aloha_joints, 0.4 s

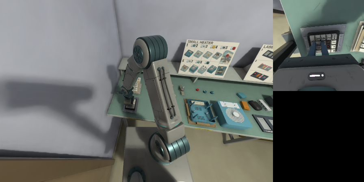R joints -23 37 12 126 -24 19 -27, 392 219 51, 0 0 -100, 99 -14 0, 17. Torso joints 563. Base. Camera -3 151 766, 60 1 -80, 1 -100 0
[-0.403, 0.647, 0.210, 2.200, -0.411, 0.329, -0.471, 0.16, 0.563, 0.000, 0.000, 0.000]

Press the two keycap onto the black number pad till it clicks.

[-0.406, 0.654, 0.208, 2.198, -0.411, 0.325, -0.470, 0.29, 0.563, 0.000, 0.000, 0.000]
